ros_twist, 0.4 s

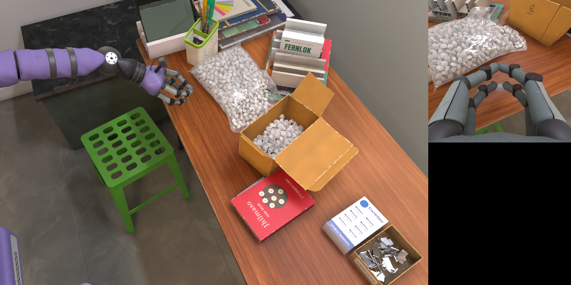R 365 -674 89, -28 -76 -59, -94 35 0, 0, tips 18 -8 146, 18 5 147, -18 12 146, -18 -12 147. Camera -346 -473 917, 51 -21 -83, -40 -92 -1

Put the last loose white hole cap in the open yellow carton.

twist: {linear: {x: 0.011, y: 0.004, z: 0.000}, angular: {x: 0.00, y: 0.00, z: 0.01}}
gripper: {position: 0.000}
thumb: {thumb_x: 0.000, thumb_y: 0.000, thumb_z: 0.000}
index: {index_x: 0.000, index_y: 0.000, index_z: 0.000}
middle: {middle_x: 0.000, middle_y: 0.000, middle_z: 0.000}
ring: {ring_x: 0.000, ring_y: 0.000, ring_z: 0.000}
